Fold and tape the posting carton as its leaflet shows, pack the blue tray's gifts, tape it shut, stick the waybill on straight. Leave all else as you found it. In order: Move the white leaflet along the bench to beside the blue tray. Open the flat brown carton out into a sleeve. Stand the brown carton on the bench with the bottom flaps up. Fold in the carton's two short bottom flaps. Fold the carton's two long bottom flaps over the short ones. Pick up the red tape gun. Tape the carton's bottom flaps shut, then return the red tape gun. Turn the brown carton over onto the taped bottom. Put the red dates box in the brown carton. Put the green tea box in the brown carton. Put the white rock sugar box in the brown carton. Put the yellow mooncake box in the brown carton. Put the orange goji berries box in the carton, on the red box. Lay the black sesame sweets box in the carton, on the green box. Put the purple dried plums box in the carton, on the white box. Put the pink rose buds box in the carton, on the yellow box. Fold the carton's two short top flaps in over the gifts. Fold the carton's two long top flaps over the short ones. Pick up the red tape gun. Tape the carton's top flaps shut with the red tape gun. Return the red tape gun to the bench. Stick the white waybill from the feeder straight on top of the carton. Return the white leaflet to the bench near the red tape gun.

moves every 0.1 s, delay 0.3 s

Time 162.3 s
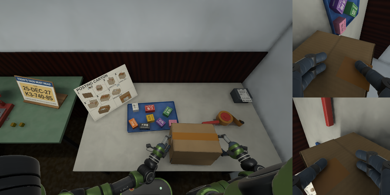C555 R609712316467578554511559420054t500464645i512535646m488537647e552658243 L534714318558555560514421559054t500535646i512465647m488463647e432657238 E500555

R498498508477500501500t500498501m500498500 L504494505477501499500t500503500m500501499
R497499507479500501500t500498501 L504496505479501499500
R497500507480500500500 L503498505480500499500
R496503507479499500500 L503500506479500499500t500502500m500501500
R496506508478499501500 L503503506478500499500
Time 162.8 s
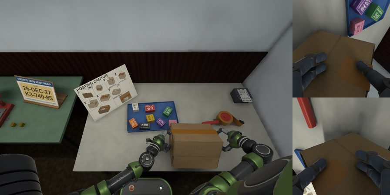C555 R609711318467591524511529405055t500463646i512535646m488536647e555658244 L534712319557573538514446583056t500537646i512465647m488464647e431657235 E500555

R497510509476500501500t500499500 L503507507476500499500
R497514509474500501500 L503511507474500499500
R497519509472499501500 L503516507473500499500t500501500
R496524508471499501500 L503521507471500499500m500501501
R496528508471500500500t500500499 L503525507471500499500
